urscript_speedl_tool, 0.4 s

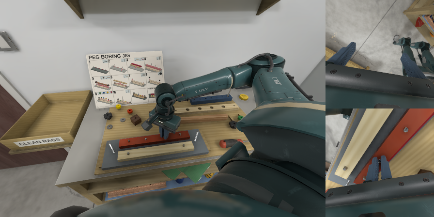R 7 441 320, 0 100 0, -86 0 52, 8. L -558 212 -189, 0 100 0, 81 0 59, 110. Base. Head -36 42. Camera 501, 0 67 74, 100 0 0

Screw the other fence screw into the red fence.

speedl(in_tool([0.001, 0.000, 0.000, 0.00, 0.00, 1.33]), a=5) # right
rq_move(202) # right
speedl(in_tool([0.000, 0.000, 0.000, 0.00, 0.00, 0.00]), a=5) # left
rq_move(0) # left
set_base([0.000, 0.000, 0.000])
set_head([0.00, 0.00])
